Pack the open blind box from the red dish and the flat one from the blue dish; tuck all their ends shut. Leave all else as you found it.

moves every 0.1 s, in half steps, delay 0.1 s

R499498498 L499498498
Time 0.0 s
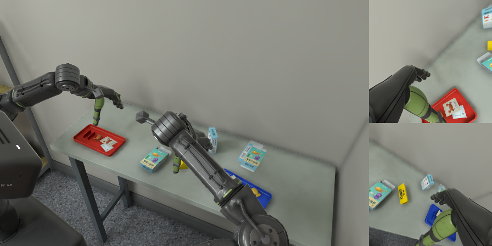C541 R506659393499600501557500582096t515488623i521606624m504606625r487607622l472604602e539634316 L438663447500600499443499418096t515512623i521394624m504394625r487393622l472396602e354648432

hold
Li501500500r500511501l500502501
Li502500500m501500500r500542494l502524507
Li502500500m502500500r502564467l506554496
Lr503551448l507561468
Ll504538454
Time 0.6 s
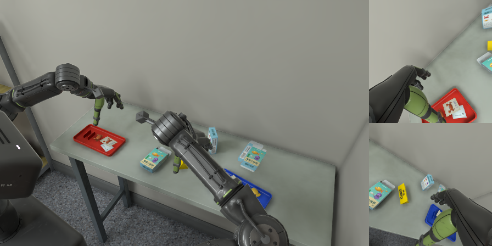C541 R506659393499600500557500582096t515488623i521606624m504606625r487607622l472604602e539634316 L438663447500600499443499418096t515512623i523395624m505394625r488437614l474423609e354648432

Lr501504479l502512463
Ll500500483
Lr500500495l501500494
hold
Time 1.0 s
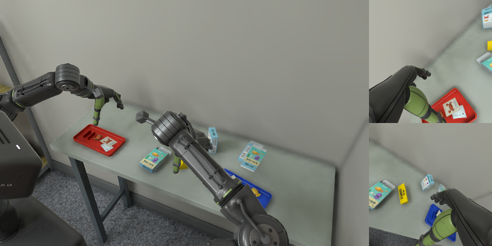C541 R506659393499600500557500582096t515488623i521606624m504606625r487607622l472604602e539634316 L438663447500600499443499418096t515512623i523394624m506394625r490461571l479462562e354648432

Ri501500500r500489501l500498501
Ri502500500m501500500r500458494l502476507
Rm502500500r502437467l506446496
Rm502500500r503449447l507439468
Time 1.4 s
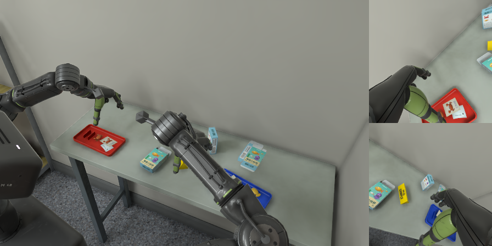C541 R506659393499600500557500582096t515488623i522605624m504606625r487591622l472598605e539634316 L438663447500600499443499418096t515512623i523394624m506394625r490460567l479461559e354648432

Ri501500500r502476456l505461455
Rr501496479l501489465
Rl500501483
Rr500500498
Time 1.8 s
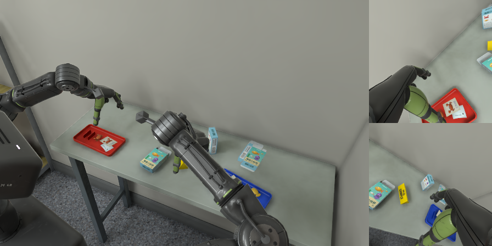C541 R506659393499600500557500582096t515488623i524605624m506606625r490539571l479538566e539634316 L438663447500600499443499418096t515512623i523394624m506394625r490460567l479461559e354648432

R499494498r500501496l501500497 L499494498
R499484498e500488500 L499484498e500486500
R499472498r500500498e500474500 L499470498e500472500
R499460498r500500499e500464500 L499460498e502464499
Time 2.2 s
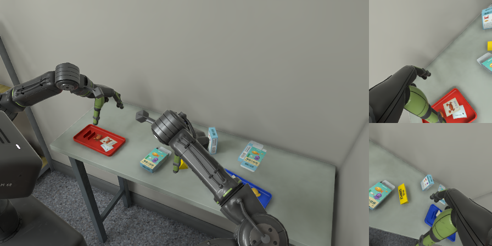C541 R506658393499600500557500582096t515488623i524605624m506606625r490540567l479539560e539633316 L438662447500600499443499418096t515512623i523394624m506394625r490460567l479461559e354647432

R499452498e498460501 L499452498e503460503
R499456498e500464500 L501456497e504464501
R499466498e500468500 L501466497e503468501
R501468497e502468499 L499468498e500470500
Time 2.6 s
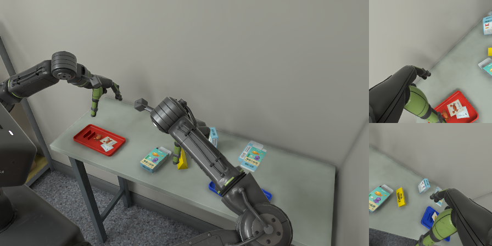C541 R506649393499600500557500582096t515488623i524605624m506606625r490540566l479539560e539625316 L438653447500600499443499418096t515512623i523394624m506394625r490460567l479461559e354639433

R501460497e502462499 L499460498e500462500
R499456498e500458500 L499456496e500456500
R499458496e500460500 L499456496e500460500
R499458496e500460500 L499458498e500462500
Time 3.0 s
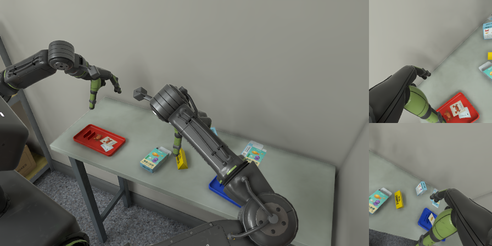C541 R506641393499600501557500582096t515488623i524605624m506606625r490540566l479539560e539616316 L438645447500600499443499418096t515512623i523394624m506394625r490460567l479461559e354630433

R499458498e500460500 L499460498e500460500
R499460498e500462500 L499462498e500462500
R499460498e500462500 L499458498e502462499
R499462498e500464500 L499460498e500464500
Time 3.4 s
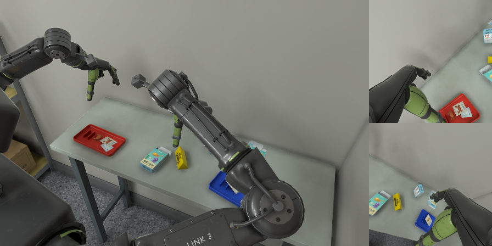C541 R506632393499600500557500582096t515488623i524605624m506606625r490540566l479539560e539608316 L437636447500600499443499418096t515512623i523394624m506394625r490460567l479461559e354622433

R499464498e501466502 L501464497e500466500
R499464498e501464502 L501464497e500464500
R499468498e502464499 L499466498e497462499
R499480496e501476497 L499478496e496474499
